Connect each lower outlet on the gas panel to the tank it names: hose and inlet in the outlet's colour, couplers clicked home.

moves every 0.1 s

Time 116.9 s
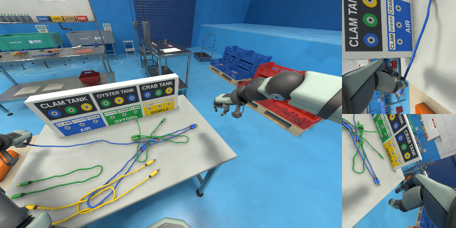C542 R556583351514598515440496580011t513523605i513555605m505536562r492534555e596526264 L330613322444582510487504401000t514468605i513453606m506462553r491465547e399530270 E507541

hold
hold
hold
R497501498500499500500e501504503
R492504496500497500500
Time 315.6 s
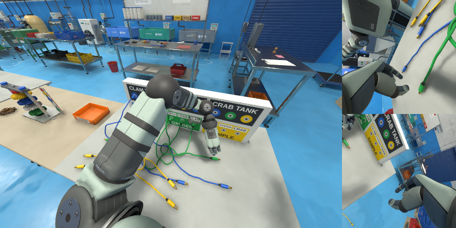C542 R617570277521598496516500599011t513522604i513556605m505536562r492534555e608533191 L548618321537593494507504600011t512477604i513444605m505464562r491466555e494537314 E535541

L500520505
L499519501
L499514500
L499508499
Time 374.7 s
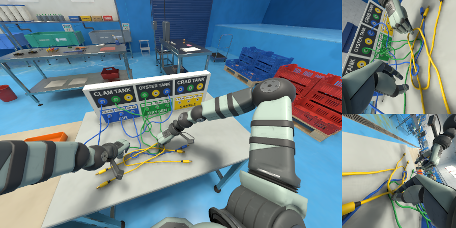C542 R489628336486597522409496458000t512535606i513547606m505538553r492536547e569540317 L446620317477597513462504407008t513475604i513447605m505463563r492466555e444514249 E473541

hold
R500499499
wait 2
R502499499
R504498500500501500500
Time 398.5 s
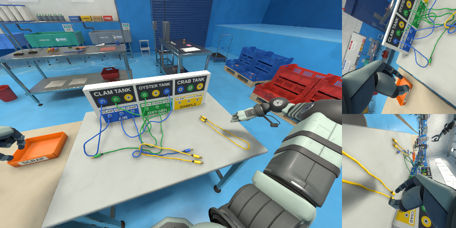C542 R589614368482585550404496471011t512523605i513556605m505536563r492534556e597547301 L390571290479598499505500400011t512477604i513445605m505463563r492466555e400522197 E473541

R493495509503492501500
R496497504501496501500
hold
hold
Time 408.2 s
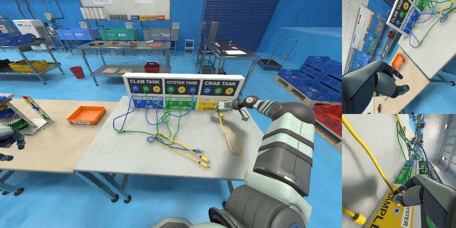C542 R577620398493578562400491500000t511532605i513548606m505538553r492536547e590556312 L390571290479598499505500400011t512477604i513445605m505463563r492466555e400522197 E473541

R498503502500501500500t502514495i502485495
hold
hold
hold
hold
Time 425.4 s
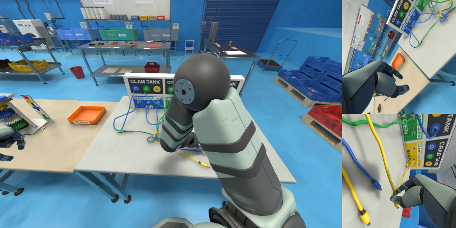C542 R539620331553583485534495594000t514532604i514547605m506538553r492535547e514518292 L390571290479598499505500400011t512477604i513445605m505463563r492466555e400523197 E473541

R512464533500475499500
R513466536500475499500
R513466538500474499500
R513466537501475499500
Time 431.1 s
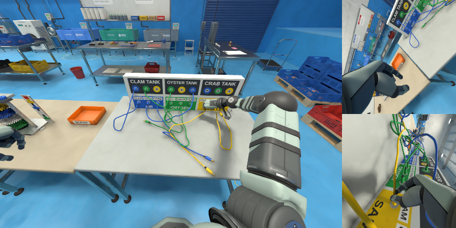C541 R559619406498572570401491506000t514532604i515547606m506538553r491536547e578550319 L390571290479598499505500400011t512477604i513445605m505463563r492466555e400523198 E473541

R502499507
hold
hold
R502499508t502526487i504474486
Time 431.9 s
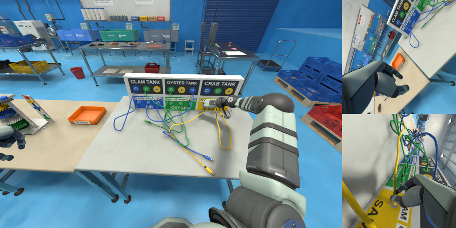C541 R559620408498572569401491506000t515532604i514547605m506538553r491536547e578552321 L390571290479598499505500400011t512477604i513445605m505463563r492466555e400523199 E473541

R502499515
hold
hold
R503497510
hold
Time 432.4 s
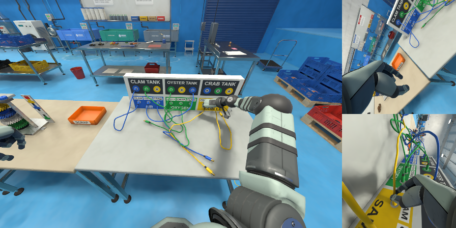C541 R559620409498572569401491506000t515532604i514547606m506538553r491537546e578553321 L390571290479598499505500400011t512477604i513445605m505463563r492466555e400523199 E473541

Rt501529485i505471483 L502500502t500502500i500498500
R502497505t500521491i503479489m500499502r501499502 L504502505500501500500i500497500
R502497500t498504498i500495497m500498506r500499504 L507505510501502499500t500502500e494505506
R502498499t497492500i498507499m500499506r500498507 L512509517503503499500e489510513
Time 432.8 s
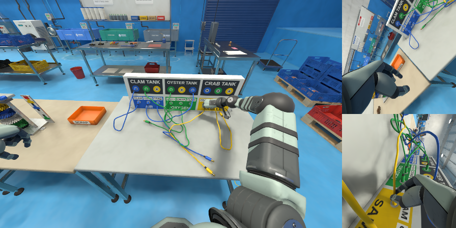C542 R559620408498571570401491507000t515532604i514549605m506536556r491535549e578552319 L391572293480598501503501400014t512479604i513442605m505463563r492466555e399523199 E473541

Rt497490501i498508500m500500505r500499506 L517512522504504498500e486513518
Rt497489501i498508500m500501503r500499504 L522516528505505497500e489510523
R501497498t499495500r500499503 L526520534507506496500
R500496498t500499500i500501500m499500502 L528522538507507496500
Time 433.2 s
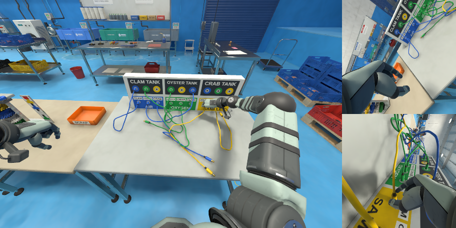C542 R559619408499571571401491507013t512522604i512557605m506537560r491534555e578551318 L401580306485598510496509401014t512479604i513442605m505463563r492466555e394527207 E473541

R499493499500501500500i500499500 L529523539507507496500
R499486499500504500500 L529524540508508496500
R499478498499507500500m500500501 L528523540508508496500
R497468496499511500500 L528523540508507496500
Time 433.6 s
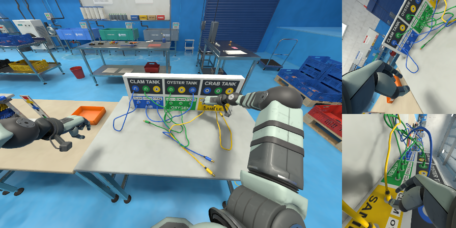C542 R559613407504572570401491514011t513523605i513556605m505537562r491533556e577545316 L413590324492597521485520403014t512479604i513442605m505463563r492466555e394530222 E473541

R496461493499516500500 L529523540508507496500
R495457488498521499500 L528523539508507496500
R494455483498524499500 L528523539508508496500
R493458477498526500500e469453466 L526523538507507497500
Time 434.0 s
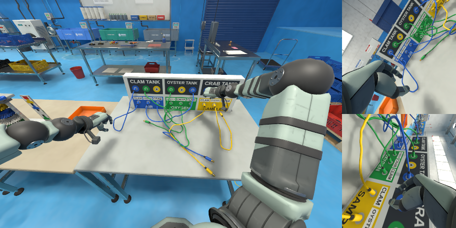C542 R558595402525573563411492544011t513523605i512556605m505537562r491533556e568525306 L426601342500595532477531408014t512479604i513442605m505463563r492466555e396537239 E473541

R492462472498527501500 L525524538506506497500
R491470467497526501500 L524523536505504498500
R490478464497525501500 L521523533504503498500
R490488461498525501500 L518523530
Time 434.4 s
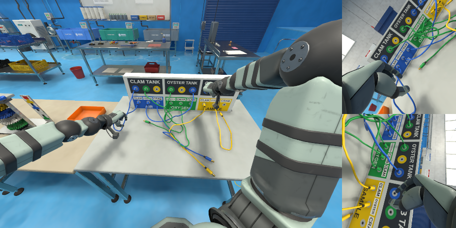C542 R555584387544576548433493574011t513523605i512556605m505537562r491533556e553509290 L435611358505593537473537411014t512479604i513442605m505463563r492466555e402547254 E473541

R490497459498525501500 L516524529501501500500
R490506459498525501500 L516523528
R490513458498525501500 L515523527501500500500
R491517460498525502500 L512520526
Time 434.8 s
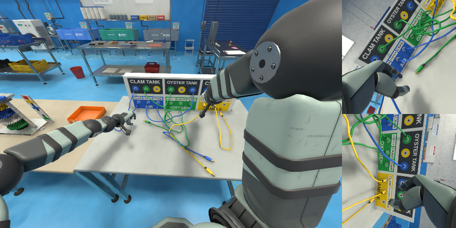C542 R551587369557578527464494593011t513523605i512556605m505537562r491533556e534505279 L442621370505593537473537411014t512479604i513442605m505463563r492466555e412556266 E473541

R491519461499525502500 L511518525
R491521461499525502500 L509515523
R492522462499524502500e476509499 L507513520
R492523462499524502500e492506507 L505509516
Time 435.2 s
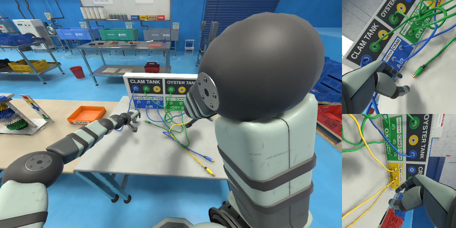C542 R548596352560579505499495600011t513523605i512556605m505537562r491533556e519509275 L445628380505593538473537411014t512479604i513442605m505463563r492466555e422566274 E473541

R493522462500524502500e501504514 L505507513
R493521462500524502500e501505517 L503504509
R492521463500524502500e495508516 L501502504
R492520465500523502500e494509516 L500500501
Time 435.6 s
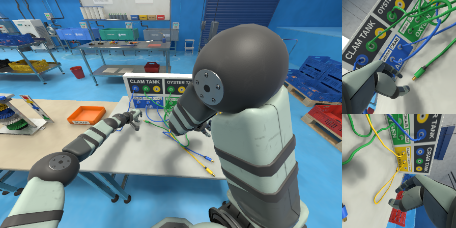C542 R544606336556581484533495594011t513523605i512556605m505537562r491533556e518511280 L446630384505593538473537411014t512479604i513442605m505463563r492466555e428572277 E473541

R493518467500520502500e495509515
R495515473500517502500e495507512
R497512479500513501500
R498508486500509501500
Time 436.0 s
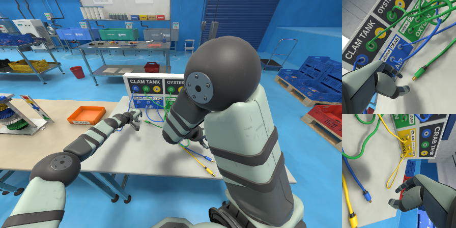C542 R543612325549583472554496584011t513523605i512556605m505537562r491533556e516513285 L446630384505592538473538411014t512479604i513442605m505463563r492466555e429572277 E473541

R499504492500505500500
R499501496
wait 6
R500500499
hold
hold
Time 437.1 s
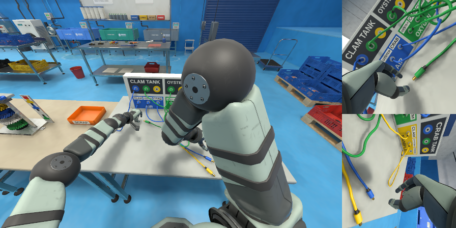C542 R542613324548583471556496583011t513523605i512556605m505537562r491533556e515514286 L446630384505592538473538411014t512479604i513442605m505463563r492466555e429572277 E473541

hold
L503500499t500498500
L506501499t501493499i501505499m500500499
L512503500t500499500i499500500
L515504501t500497500i500502500
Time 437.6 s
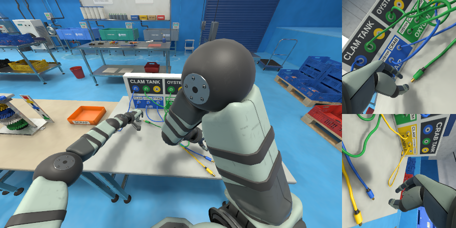C542 R542613324548583471556496583011t513523605i512556605m505537562r491533556e515514286 L449631385505592538473538411009t513475604i513444605m505463562r492466555e430573278 E473541

L515506501t499503501i499499501
L514507500t500502500m500500501
L511508498
L507508497
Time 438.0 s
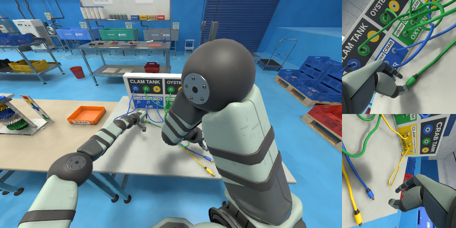C542 R542613324548583471556496583011t513523605i512556605m505537562r491533556e515514286 L454634385505593538473537411012t513478604i512443606m505463562r492466555e435576279 E473541

L504507497
L502504497
L501502497i500501499
L500501498
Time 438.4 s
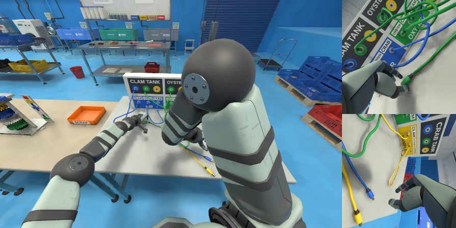C542 R542613324548583471556496583011t513523605i512556605m505537562r491533556e515514286 L455637385505592538473538411012t513478604i512443606m505463563r492466555e435577279 E473541

hold
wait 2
Lt500498500i500502500
Lt500496500i500503500
hold
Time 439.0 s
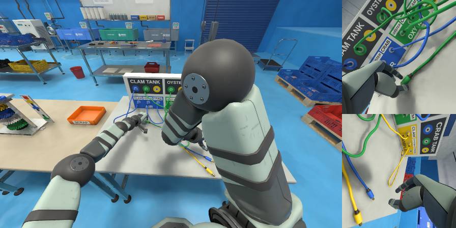C542 R542613324548583471556496583011t513523605i512556605m505537562r491533556e515514286 L455637385505593538473537411008t513475604i513446605m505463563r492466555e435578279 E473541

Lt500497500i500503500
Lt500497500i500503500
Lt500497500i501503500
Lt500497500i501504500
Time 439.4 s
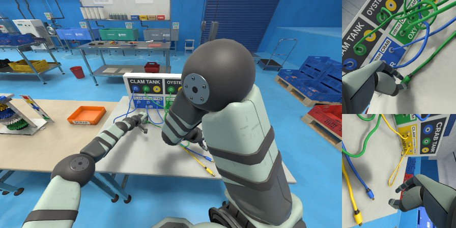C542 R542613324548583471556496583011t513523605i512556605m505537562r491533556e515514286 L455637385505593538473537411003t513472604i513449605m505463563r492466555e435578279 E473541

Lt500497500
Lt499500500i499500500
Lt500493498i500507498m500500499r500500499
Li501507498m500500497r500500498
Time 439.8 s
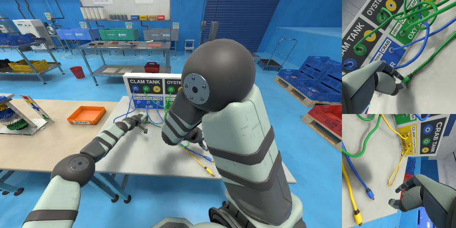C542 R542613324548583471556496583011t513523605i512556605m505537562r491533556e515514286 L455637385505592538473538411001t513470604i513450605m505463562r492466555e435578279 E473541

hold
Lm500500497r500500498
hold
Li501506498
Lt501494498
hold
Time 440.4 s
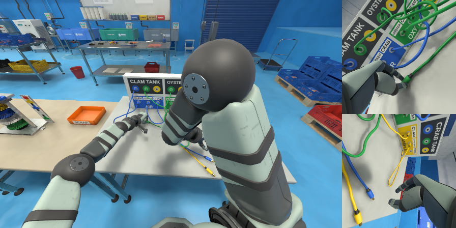C542 R542613324548583471556496583011t513523605i512556605m505537562r491533556e515514286 L455637385505592538473538411000t513470604i514451605m505463559r492466552e435578279 E473541

L500499497
hold
hold
hold
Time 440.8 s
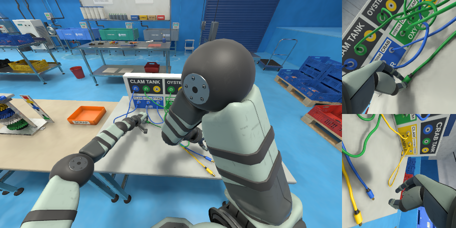C542 R542613324548583471556496583011t513523605i512556605m505537562r491533556e515514286 L455637385505592538473538411000t513469604i514451605m505463559r492466552e435577279 E473541

L499499497
L498498495
L495497493
L492496490500499500500r500499499
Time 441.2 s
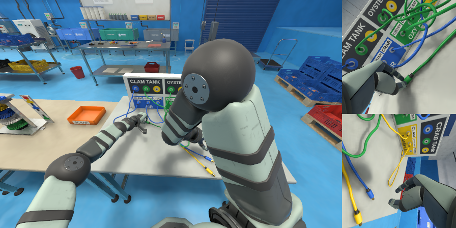C542 R542613324548583471556496583011t513523605i512556605m505537562r491533556e515514286 L455636384505592538473538411000t513467603i514453604m505463559r492466552e432575278 E473541

L488495486500497500500
L485495482500494500500e476486492
L483495478500492500500t500498500m500500499e473486489
L485496480500492500500t499503502i499498502m500500504r500501504
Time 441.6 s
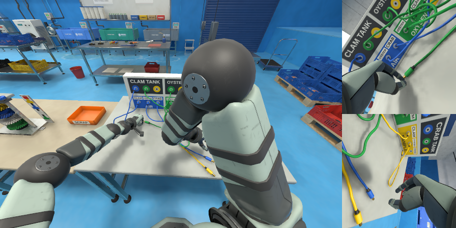C542 R542613324548583471556496583011t513523605i512556605m505537562r491533556e515514286 L449635377502592538480537410000t513465603i514455604m505463558r492465552e422569274 E473541

L492497489t499501502i499499502
Lt499499501i500501501
Lt500496500i501505499m500500501
Lt501496498i501505498
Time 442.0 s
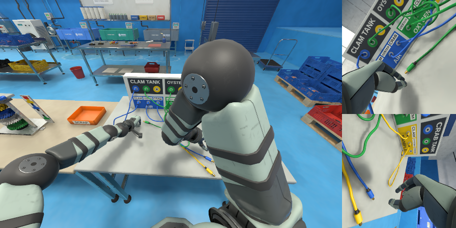C542 R542613324548583471556496583011t513523605i512556605m505537562r491533556e515514286 L447634374500592538483538409000t513466604i514455605m505463562r492466555e420567273 E473541

L501498500t500499499i500502499
L501497503498502500500t500506500i499495500
L503495509496504500500t500512501i499489501
L505494513495505500500t500512500i499488500
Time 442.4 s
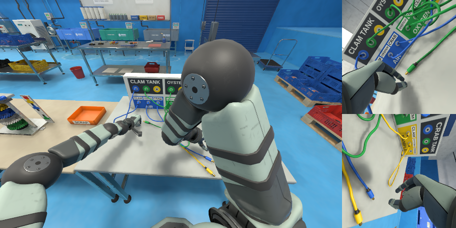C542 R542613324548583471556496583011t513523605i512556605m505537562r491533556e515514286 L447633376501594535481535408000t513470604i513451605m505463562r492466555e422568274 E473541

L508494515495505499500t500508500
L510496513496505499500
L512499510498503500500
L513501507
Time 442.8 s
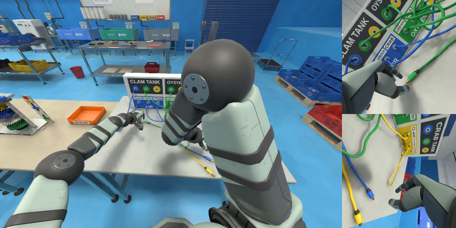C542 R542613324548583471556496583011t513523605i512556605m505537562r491533556e515514286 L451632382504595529475530408012t513478604i513443605m505463562r492466555e432572278 E473541

L512504503500500500500
L509506501
L506507499
L504508498
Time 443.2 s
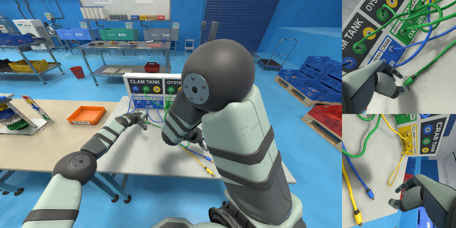C542 R542613324548583471556496583011t513523605i512556605m505537562r491533556e515514286 L455635384504596529475529408013t513478604i513443605m505463562r492466555e438575279 E473541

L503506498
L502504497
L501502497i500500501
hold
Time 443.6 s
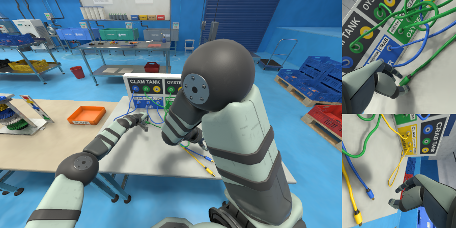C542 R542613324548583471556496583011t513523605i512556605m505537562r491533556e515514286 L456637384504596529475529408013t513478604i513442606m505463562r492466555e438577279 E473541

hold
hold
L500500497499500500500
L500500496497499501500
L500500493495498501500i499501499
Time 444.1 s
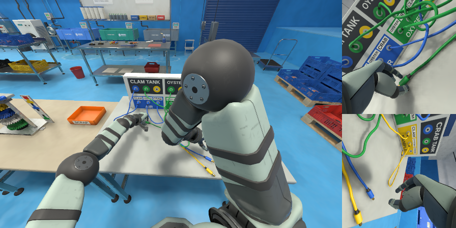C542 R542613324548583471556496583011t513523605i512556605m505537562r491533556e515514286 L456637383504596527475527407012t513477604i513443606m505463562r492466555e439577280 E473541

L499500491494496502500t500502501
L498499490492496502500t500503501
L499500489491496502500
L499500489492496502500
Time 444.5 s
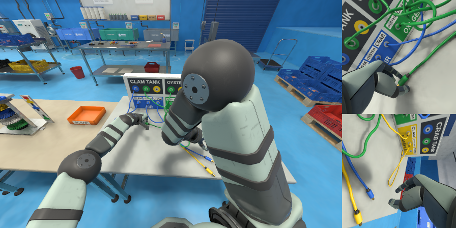C542 R542613324548583471556496583011t513523605i512556605m505537562r491533556e515514286 L456638380501599517480516403013t512478605i512443605m505463562r492466555e441574280 E473541

L498500490493496502500t500501500
L499499493494497502500
L500499495496498501500i501500500
L500499498t500499499
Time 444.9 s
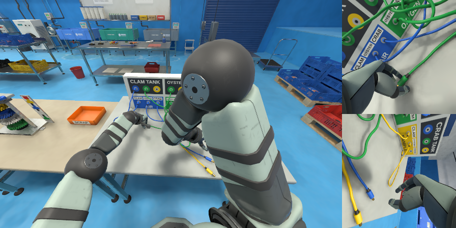C542 R542613324548583471556496583011t513523605i512556605m505537562r491533556e515514286 L456638377498600508484507402014t512479605i512443605m505463562r492466555e446573280 E473541

L499499500
Lt500499500
Li499500500
hold
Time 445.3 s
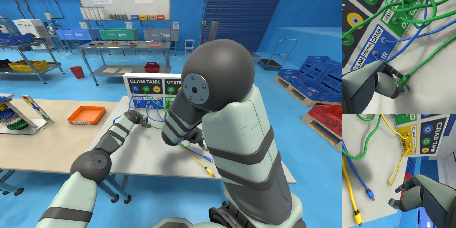C542 R542613324548583471556496583011t513523605i512556605m505537562r491533556e515514286 L455638377498600507484507402013t512478604i513443605m505463562r492466555e448575280 E473541

Lt500498500i499502500
Lt500495500i500504500
Lt500495500i500504500
Lt500495500i500505500
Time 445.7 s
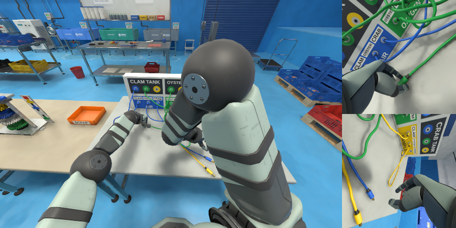C542 R542613324548583471556496583011t513523605i512556605m505537562r491533556e515514286 L455638377498600507484507402008t512475605i513446605m505463562r492466555e448575280 E473541

Lt500495500i500505500
Lt500495500i501505500
Lt501497499i501504499
Lt501490496i502511496m500500498r500500498
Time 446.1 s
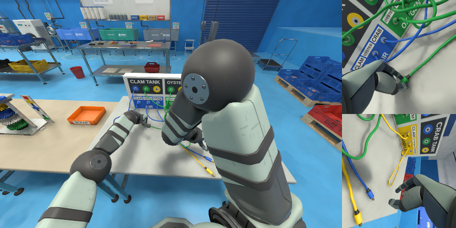C542 R542613324548583471556496583011t513523605i512556605m505537562r491533556e515514286 L455638378498600508484507402004t513472605i513448606m505463562r492466555e447575281 E473541

Lt502483493i503518493m500500497
Lt502481492i503519492r500500497
Lt502481492i503519492m500500497
Lt502481493r500500498
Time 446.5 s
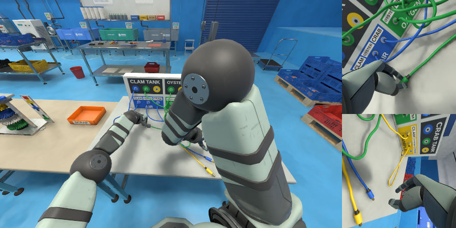C542 R542613324548583471556496583011t513523605i512556605m505537562r491533556e515514286 L455638377498600508484507402002t513470604i513450605m505463559r492466552e447575281 E473541

Lm500500497r500500498
Lr500500498
hold
Lm500500498r500500498
hold
L499499496
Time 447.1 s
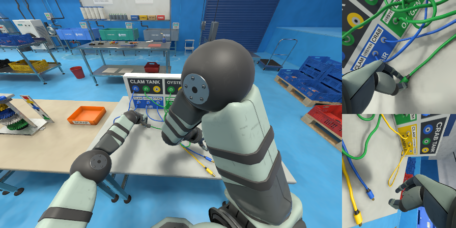C542 R542613324548583471556496583011t513523605i512556605m505537562r491533556e515514286 L455638377498600508484507402002t513470604i513450605m506463555r492466549e447575281 E473541

L497498495m500500498r500499498
L494497493500499500500
L492495490
L489495487500497501500
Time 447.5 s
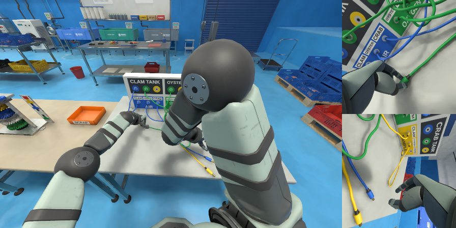C542 R542613324548583471556496583011t513523605i512556605m505537562r491533556e515514286 L453637375497600507485507401002t513470604i513450605m506463554r492465547e442570280 E473541

L486495484500495501500m500499499r500499499
L483495482500493501500e473488493
L481496481500492501500e473489491
L480497480500492502500
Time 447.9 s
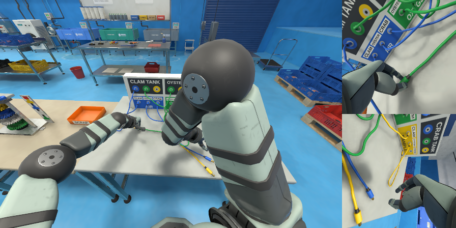C542 R542613324548583471556496583011t513523605i512556605m505537562r491533556e515514286 L446635368495600507495507400002t513470604i513450605m506462553r492464546e430564277 E473541

L480497480500493502500
L480498480500495502500
L479499480500496501500
L479499479500497501500
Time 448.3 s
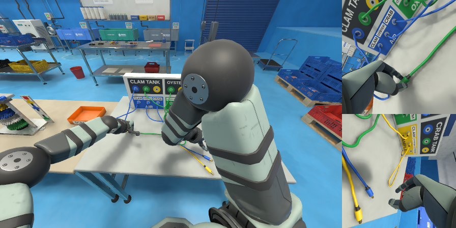C542 R542614324548583471556496583011t513523605i512556605m505537562r491533556e515514286 L437635359492599507503507400002t513470604i513450605m506462553r492464546e421559272 E473541

L480499479
L481500480500499501500
L482500482500499501500
L486501485500499502500
